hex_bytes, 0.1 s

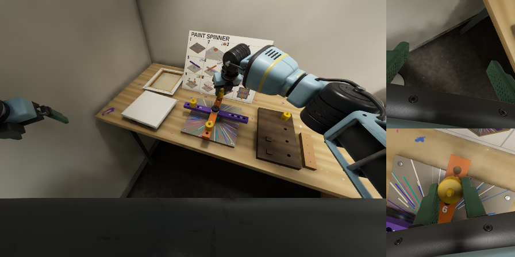R 138 411 533, -6 95 31, 99 0 17, 30. L -461 314 242, -22 90 38, 86 0 51, 110. Base. Head 0 53. Camera 505, 0 80 60, 100 0 0

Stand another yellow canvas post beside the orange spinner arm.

7FA7FF815800800800FFF800800800800800800000800800800800800
